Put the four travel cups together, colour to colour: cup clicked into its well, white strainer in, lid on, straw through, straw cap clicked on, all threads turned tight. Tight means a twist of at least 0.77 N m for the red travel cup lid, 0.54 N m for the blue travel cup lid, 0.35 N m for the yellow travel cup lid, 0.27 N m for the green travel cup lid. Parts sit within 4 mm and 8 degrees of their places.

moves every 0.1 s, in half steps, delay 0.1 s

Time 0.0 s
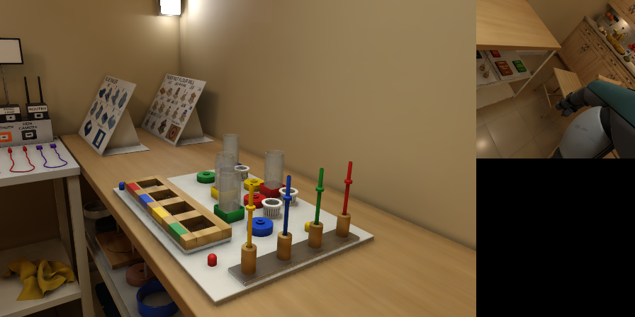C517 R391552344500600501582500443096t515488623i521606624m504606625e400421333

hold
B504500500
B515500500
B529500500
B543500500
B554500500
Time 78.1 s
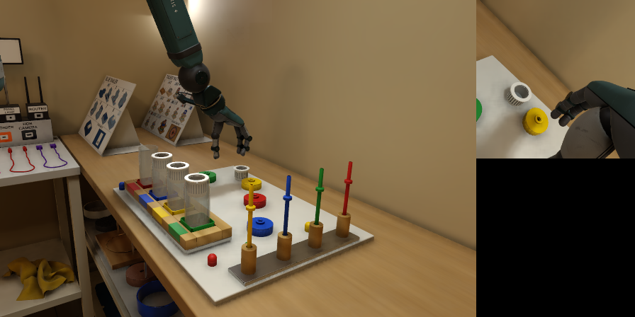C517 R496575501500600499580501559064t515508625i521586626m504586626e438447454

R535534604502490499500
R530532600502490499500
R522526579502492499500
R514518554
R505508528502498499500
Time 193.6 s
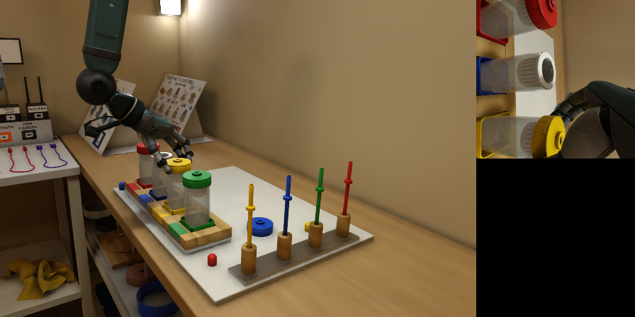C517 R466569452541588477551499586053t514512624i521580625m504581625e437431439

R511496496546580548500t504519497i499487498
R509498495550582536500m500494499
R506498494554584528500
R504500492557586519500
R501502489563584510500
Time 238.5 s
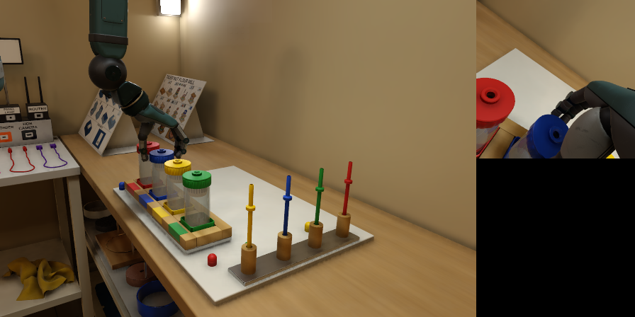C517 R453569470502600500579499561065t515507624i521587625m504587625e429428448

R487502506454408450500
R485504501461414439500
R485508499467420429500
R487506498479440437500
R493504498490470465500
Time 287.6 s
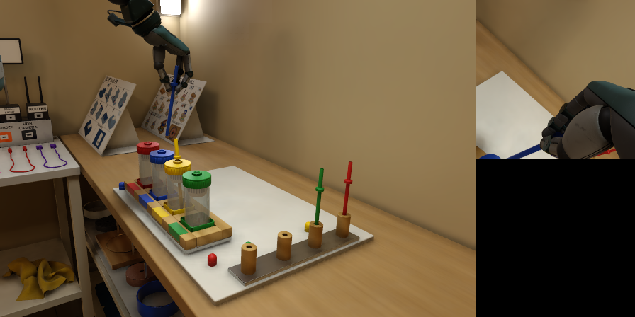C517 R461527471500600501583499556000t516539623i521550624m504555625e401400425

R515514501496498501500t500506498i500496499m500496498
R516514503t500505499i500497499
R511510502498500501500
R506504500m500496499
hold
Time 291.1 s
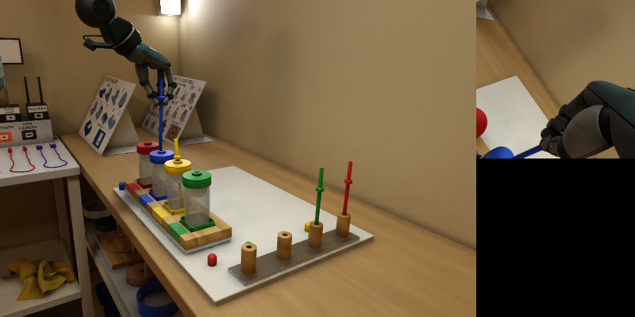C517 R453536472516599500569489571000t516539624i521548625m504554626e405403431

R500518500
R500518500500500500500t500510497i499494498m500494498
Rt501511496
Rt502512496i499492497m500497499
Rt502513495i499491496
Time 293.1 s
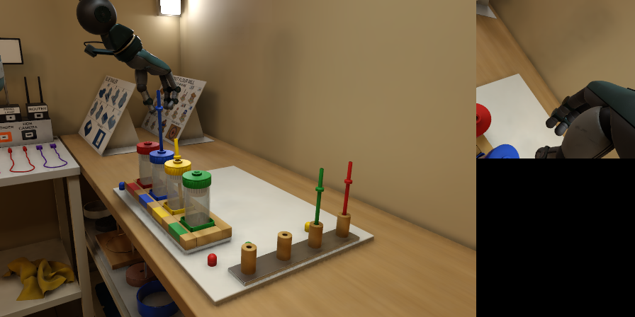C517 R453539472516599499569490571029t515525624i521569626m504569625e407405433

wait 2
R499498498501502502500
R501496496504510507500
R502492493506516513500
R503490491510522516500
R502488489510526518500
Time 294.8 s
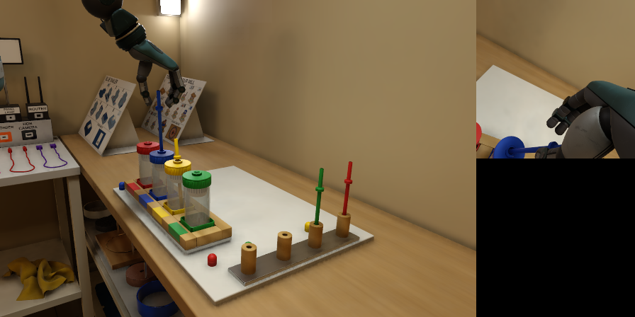C517 R455534462492599513594503533030t515524624i521569626m504569625e403401424

R504500486
hold
hold
hold
hold
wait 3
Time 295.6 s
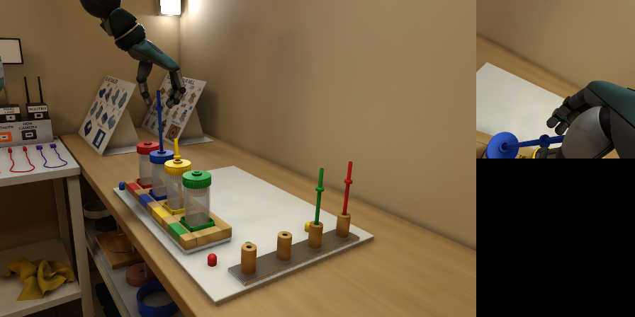C517 R455534460492599513595503531030t515524624i521569626m504569625e403401424

R501500497t500504500i500493499m500495500
hold
Rt500504500m500495500
Rt500503500i500496500m500495500
Rt500503500i500496500m500495500
Rt500503500m500495500
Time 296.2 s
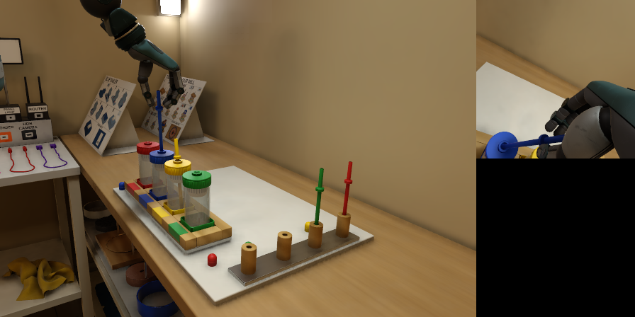C517 R455534460492599513595503531016t515530624i521560625m504561625e403401424

Rt500504500i500496500m500495500
Rt500504500i500496500m500495500
Rt500504500i500496500m500495500
Rt500504500i500495500m500495500
Rt500504500i500496500m500495500
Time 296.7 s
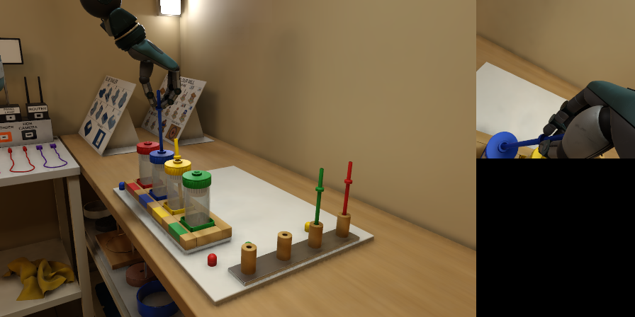C517 R455534460492599513595503531005t515535624i521555625m504554625e403401424

Rt501500500i500498500m500499500
R500500500t500504499i500498499m500500499
Rt501508498i500496498m500499499
R499500504500498500500t501509497i500495498
R498498511497490497500t501509497i500493497m500497499
R494496521494482496500i499492497
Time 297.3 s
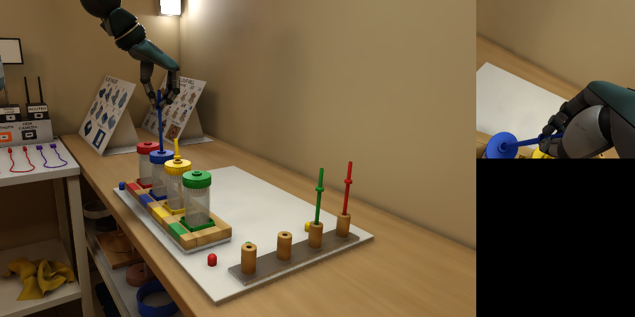C517 R455534460493599512595503532000t515537624i521554626m504551624e403401424

R494494527492478494500
R493494530491476492500
R492496532491474492500
R491498530491474492500i500491497
R493500528492478494500t501508498
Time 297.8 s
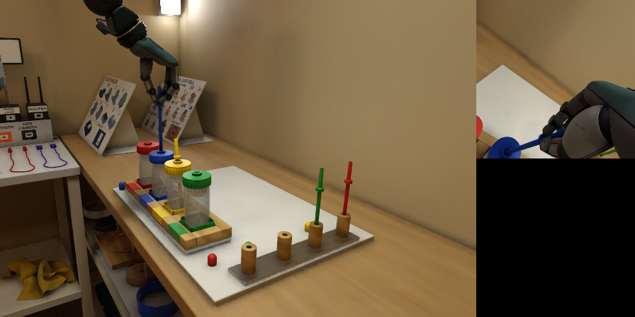C517 R454533467497600504586500551000t515538624i521554626m504549624e401401426

R494500521494484496500
hold
hold
Rt501508498i498491497m500498500
hold
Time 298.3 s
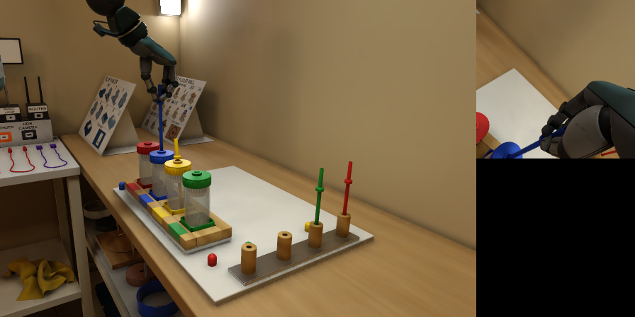C517 R453533470500600500581500559000t515539624i522554626m504549624e401401427

R500504500
R500514500t502509497i499489496
R500528500
R500542500
R500554500
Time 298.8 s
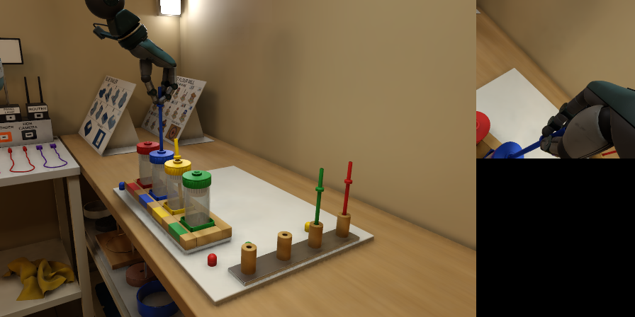C517 R453536470500600500581500559000t515539624i521553626m504547624e405403430

R500562500
R497566499
R497566499
R497566499
R499562498
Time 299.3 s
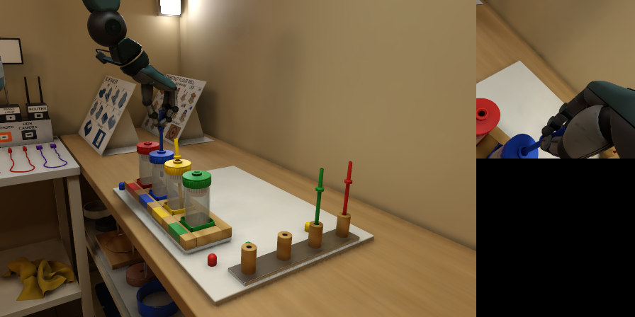C517 R453551470500600500581500559000t515539624i521553626m504547624e418413440

R499554498
R497542499
R497530499
hold
R500508500
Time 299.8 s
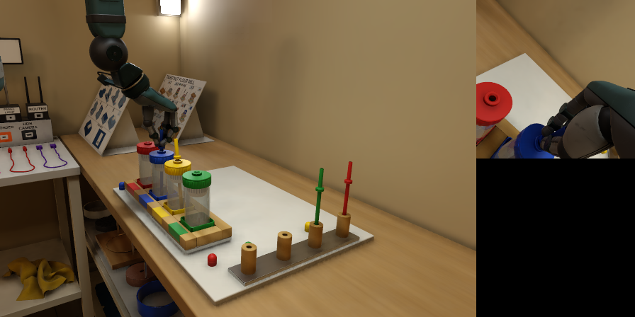C517 R453561470500600500581500559000t515539624i521553626m504547624e424421444

hold
hold
Rt501505499i499494498
Rt500501500i500499500
Rt500498500i500502500m500502500
Rt500496500i500504500m500504500
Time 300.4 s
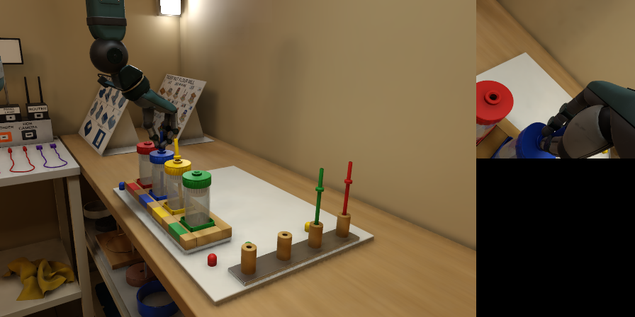C517 R453561470500600500581500559000t515538624i521554626m504547624e424421444

Rt500492500i500512500m500514501
Rt500485500i500518499m499524502
Rt500490500i499518498m500524501
Ri499513497m501520501
Ri500503499m501508501
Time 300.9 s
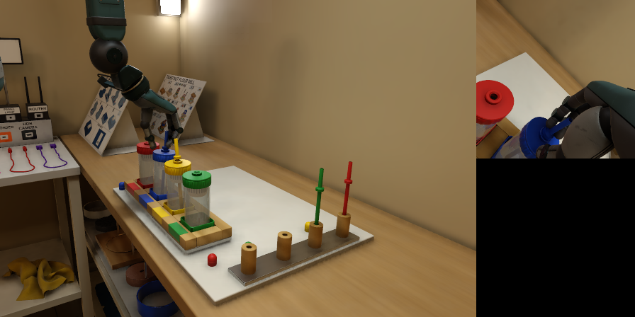C517 R453562470500600500581500559032t515525624i521572625m504571624e425421445

Ri500496501m500497501
Ri500494502m500494501
Rm500494500
hold
hold
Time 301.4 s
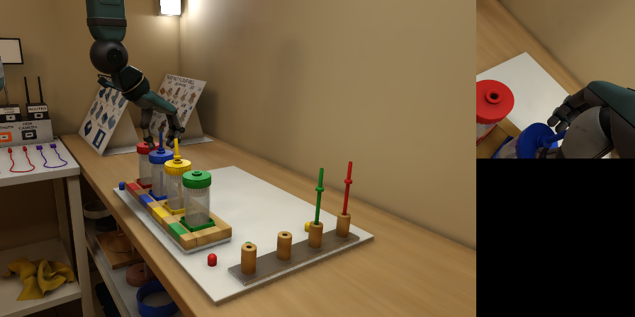C517 R453562470500600500581500559030t515524624i521570626m504570625e425421445

R500492500
R500474500
R504450499
R516426499500502500500
R539428495500506500500
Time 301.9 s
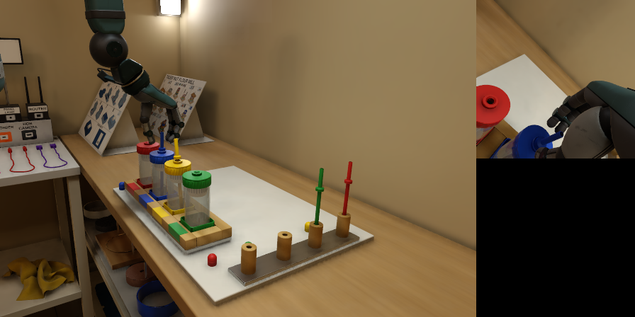C517 R454554470500600500581500559030t515524624i521569626m504569625e418413439

R574460488500512500500
R602494483500518500500
R614508476500520500500
R614508468500520500500
R609506461500518500500
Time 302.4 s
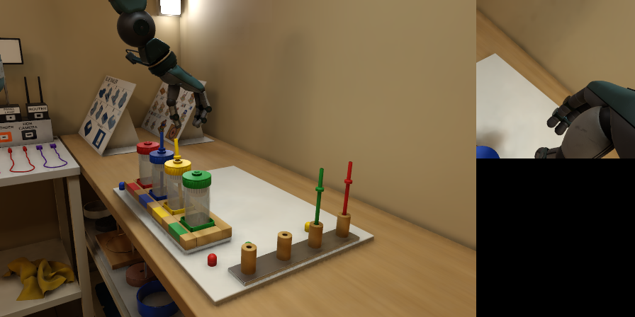C517 R476548467500600500588500547030t515524624i521569626m504569625e424415433

R607506455499518498500
R607506449499518498500
R603506444500518500500
R600506439500518500500
R598506435499518498500
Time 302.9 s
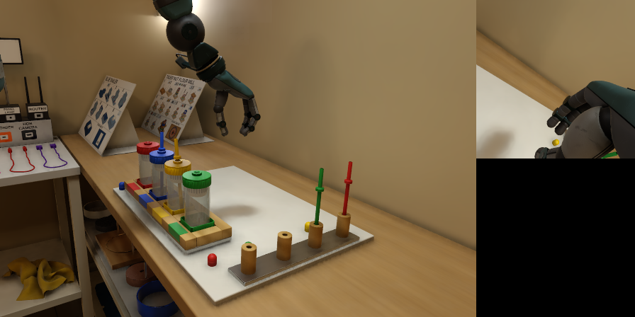C517 R503550455499600500595501532030t515524624i521569626m504569625e435423427

R595506432499518498500
R591506427499518498500
R588504422499516498500
R584504419499516498500
R580506418499516498500
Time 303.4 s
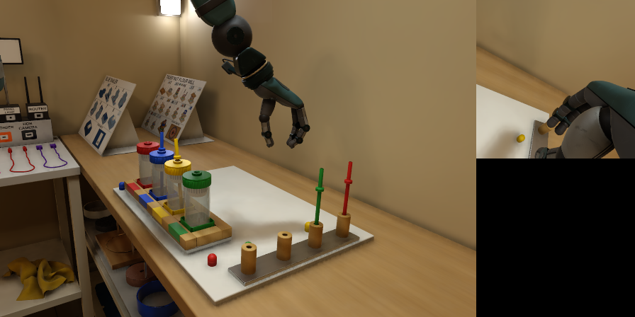C517 R527551438499600500599501517030t515524624i521569626m504569625e444432419

R569506424499514498500
R552504440500510500500
R531502460500508500500
R513500481
hold
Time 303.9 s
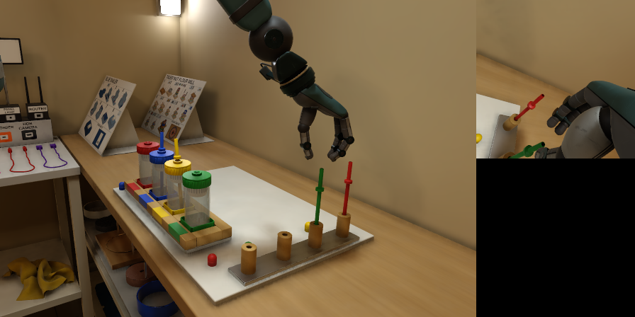C517 R541552423499600500600501507030t515524624i521569626m504569625e449439413

hold
hold
R502516499
R500536500
R500560500
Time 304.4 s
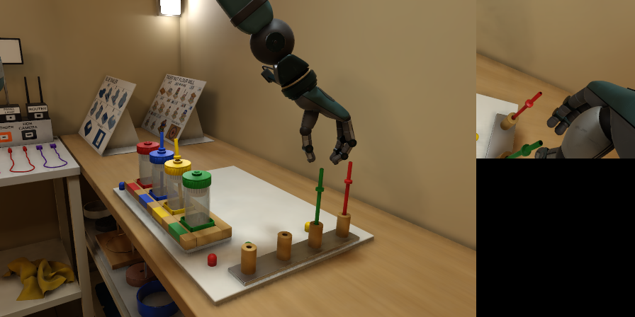C517 R542556423500600500600500507030t515524624i521569626m504569625e450441413

R501572502
R501562502
R500542500
R500520500
hold
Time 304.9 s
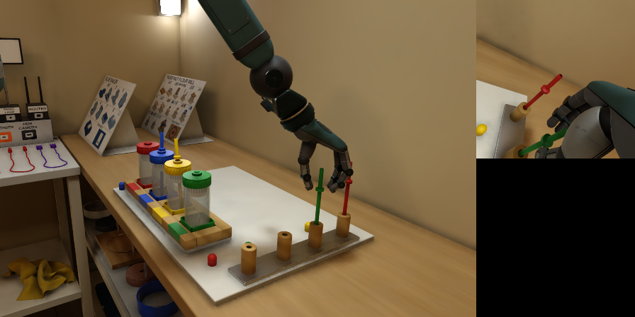C517 R542569423500600500600500507030t515524624i521569626m504569625e454451413

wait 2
Rt500504500i500494500m500496500
hold
Ri500494500m500496500
Rt500504500i500494500m500496500
Ri500494500m500496500
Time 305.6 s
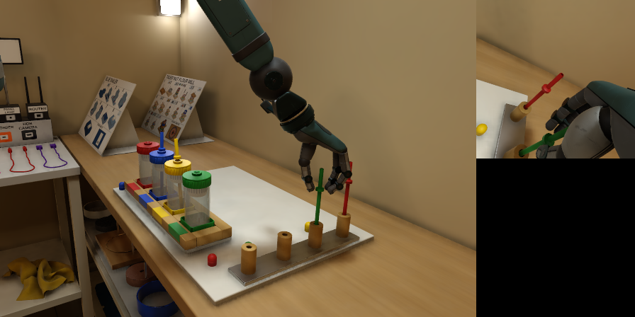C517 R542569423500600500600500507021t515528624i521563626m504565625e454451413

Rt500504500i500494499m500496500
Rt500504500i500494499m500496500
Rt500499500i500499500m500496500
Rm500495500
Rm500495500
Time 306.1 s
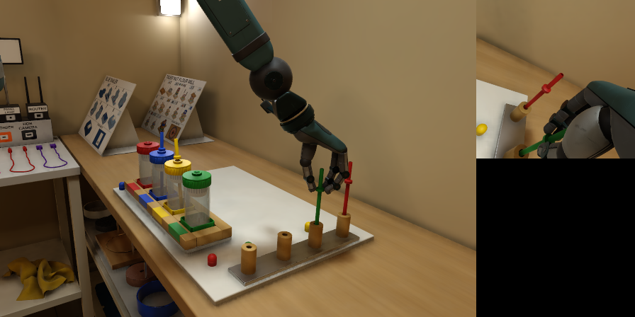C517 R542569423500600500600500507013t515530625i521558626m504558625e454451413

Rm500495500
Rt501506499i500496499m500500499
Rt501512497i500493497m500499498
Rt501516496i500491497m500498498
R500490500t501513496
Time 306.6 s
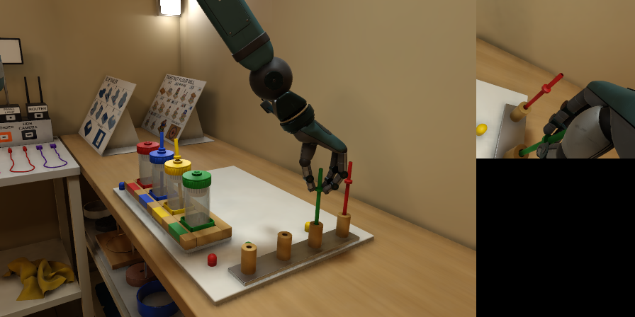C517 R542569423500600500600500507010t515531624i521556625m504556625e454451413

R500472500m500496498
R498444501
R498416501t500511497
R480410505500498500500
R449422511
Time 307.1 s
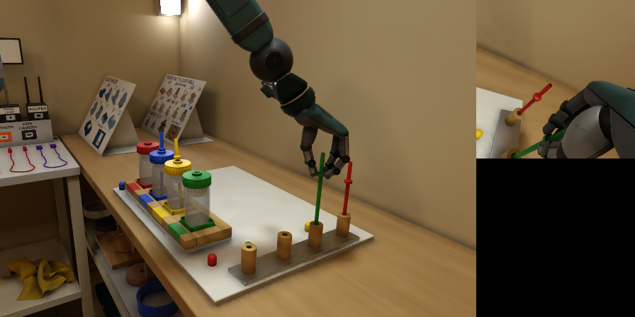C517 R541555423500600500600500507009t515532624i522556625m504556625e449439413

R421438516500496500500t501513496
R405450519500496500500t502515496i499491496m500495498
R401456519501494502500t502516495i499489496m500494498
R400458515499494503500t502517494
R400458515m501494497
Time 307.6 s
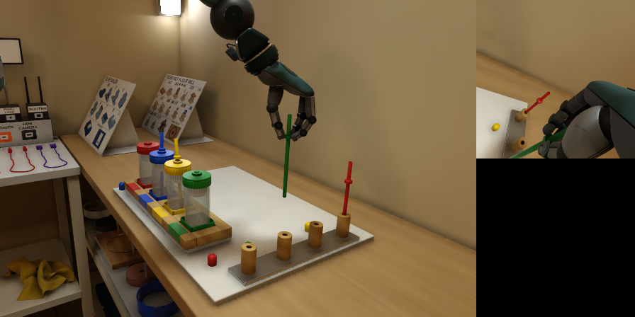C517 R520541427501600500599499511008t515532624i522555625m504556625e434418414

R399458513501496502500i498489495
R399456513501496502500
R402458510499496503500
R416464507499496503500
R439474506
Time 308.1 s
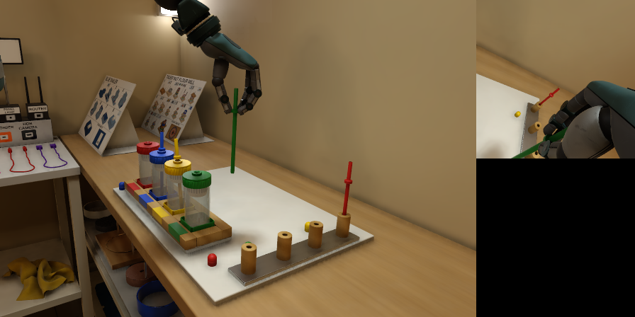C517 R494530429500600500599500515008t515533624i520555625m504556625e414404414

R465486503501498502500
R486496503t501514496i500491497m500495498
Rt501511497i500492497
hold
hold
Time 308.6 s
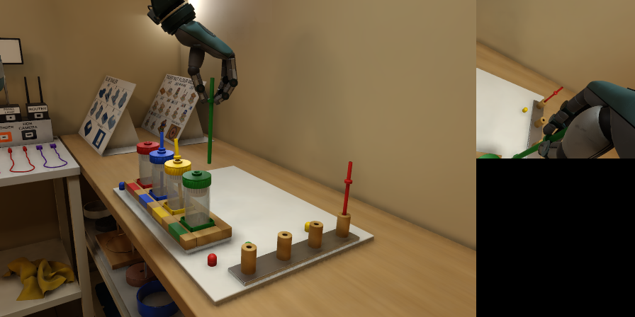C517 R487527430500600500599500516009t515532624i521555625m504556625e410402413

R491504503m501496498
R481510506499498498500
R474516511501496497500
R468522513501498497500
R472520511501498497500
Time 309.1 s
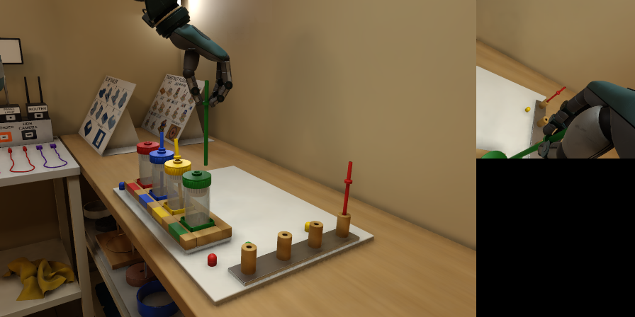C517 R483529431501600500598499518009t515532624i521555625m504556625e410402414

R477514508501498497500
R487508504
hold
hold
hold
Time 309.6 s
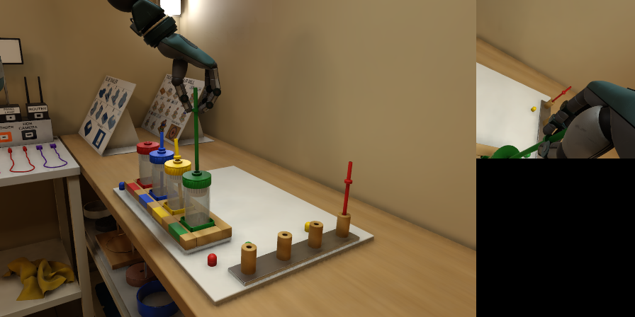C517 R479532433502600501598498519009t515532624i521555625m504556625e410402415

R499504498
R499510498
R499518498
R500520500
R499514498
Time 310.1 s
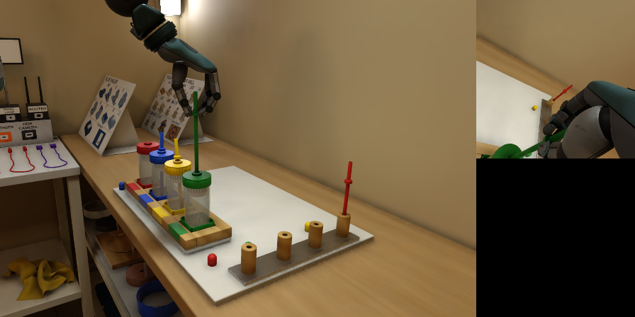C517 R479535432502600501598498518009t515532624i521555625m504556625e413404415

Rt502514496i499492497m500495498
R500504500t502516495i499491496
Rt502517495i499489496m500494498
R500506500m500494497
R500520500
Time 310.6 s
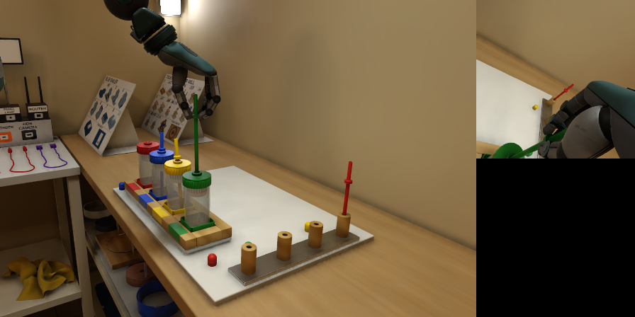C517 R479536432502600501598498518008t515533624i521555625m504556625e414404415

R500536500
R501554502
R501568502498498501500
R501576502
R500576500498498501500
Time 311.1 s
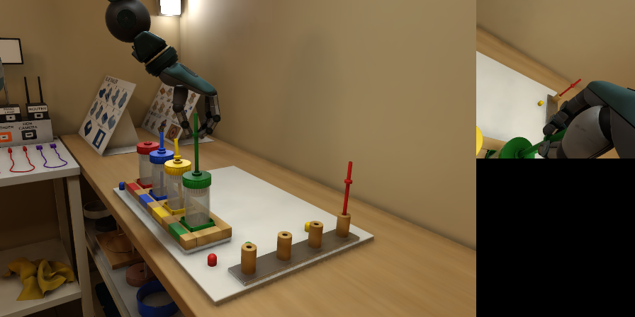C517 R479548433502600501598498519008t515532624i521555625m504556624e426412418

R500572500498498501500
R500566500498498501500
R501554502
R498540501
R498522501
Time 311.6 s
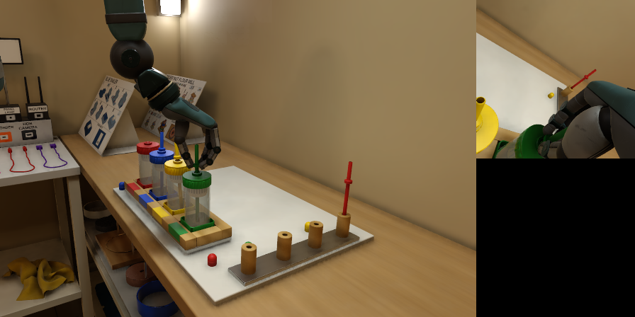C517 R480562433502600500598499521008t515532624i521555625m504556624e437423420

hold
R500504500
hold
Rt501513496i499492497m501496499
Rt500504499i500497499m500499500
Rt500499500i500501500m500501500
Rt500497500i500503500m500503500
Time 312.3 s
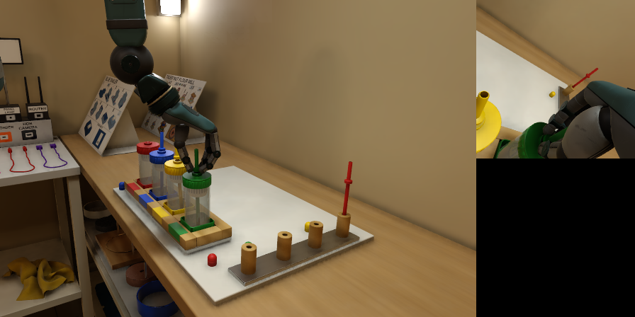C517 R479563433502600500598498521010t515531624i521555625m504556624e438424420

Rt500496500i500505500m500506500
Rt500491500i500514500m500514501
Rt500494500i500513500m500516502
Rt501498500i500508500m500515502
Ri500501500
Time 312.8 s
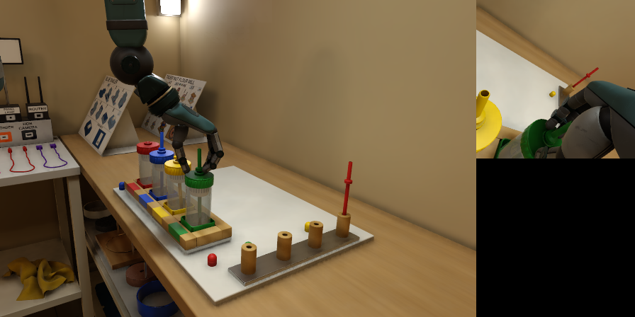C517 R479563432502600500598499521031t515523624i521569625m504569625e438424420

Rm500499500
R500496500t500501500m500495500
R500478500
R502456499
R509430501
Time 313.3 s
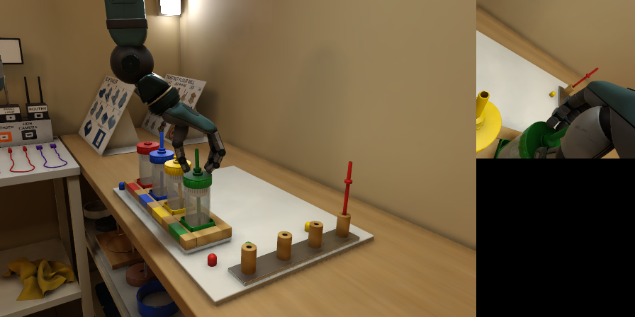C517 R480561433501600500598499521030t515525624i521569625m504570625e435420420

R524418502
R561444505500502500500
R597482507
R617506509501504502500
R618508506
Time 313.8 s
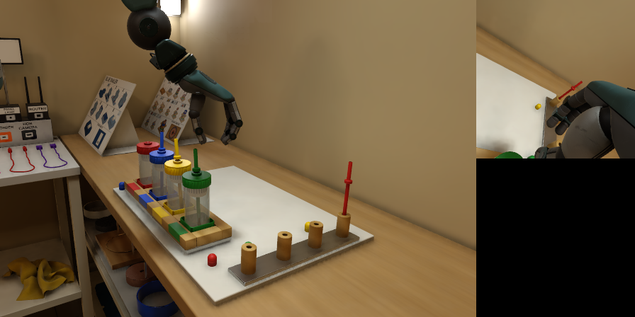C517 R494548434501600500598499520029t515525624i521569625m504569625e431417418

R615504503500504500500
R614504501
R617508503500504500500
R616508501
R616506499499504498500
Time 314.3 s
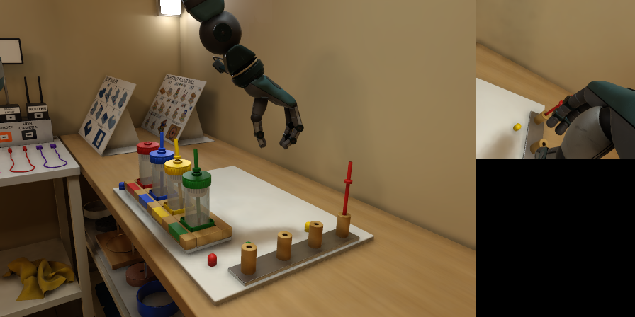C517 R525550436499600500599501516029t515525624i521569625m504569625e443431419

R615506497501504497500
R614508495
R610508494499504498500
R587506494
R558502495
